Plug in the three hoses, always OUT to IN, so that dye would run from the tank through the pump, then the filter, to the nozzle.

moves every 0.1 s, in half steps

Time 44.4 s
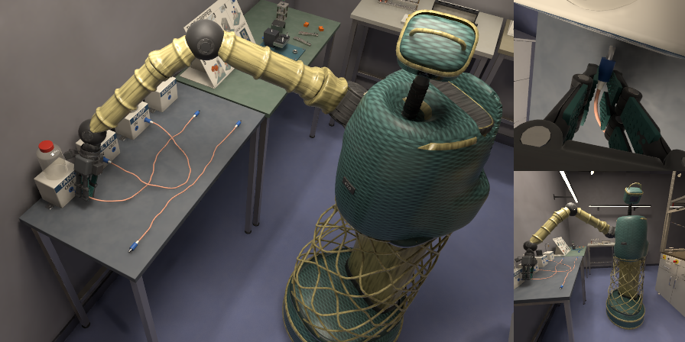C547 R369806507479591465542541581014e472678548

R490498503
R490498503
R492500505
R492500505
R492498505
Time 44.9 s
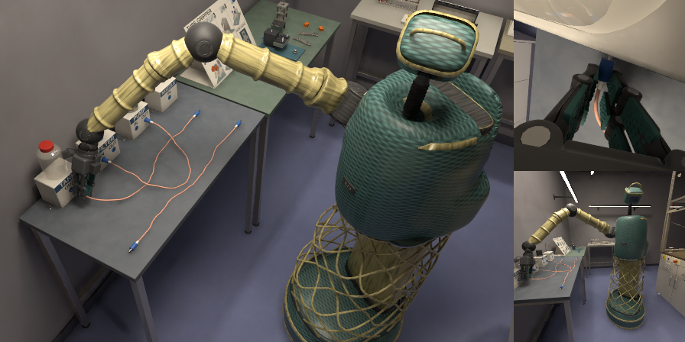C547 R366807508479591465542541581014e472679548

R490496505
R488496505
R486496507
R486496507
R484496507
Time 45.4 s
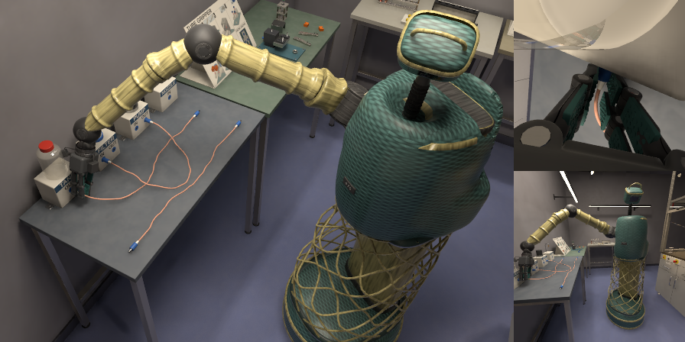C547 R365806509480591465542540581014e471681548

R482498507
hold
hold
R494496502
R498496502
R502496500
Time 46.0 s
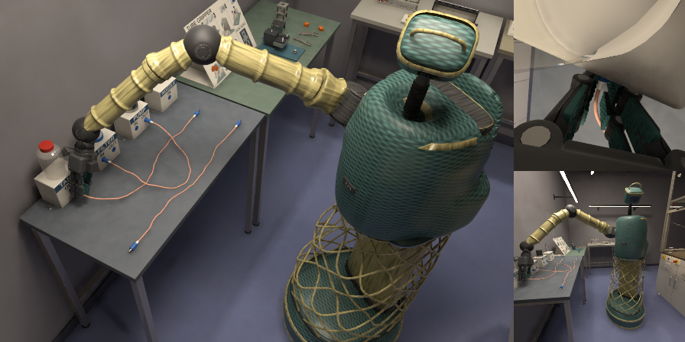C547 R364807509480591465542541581014e471682548

R506496498
hold
hold
R502496500
hold
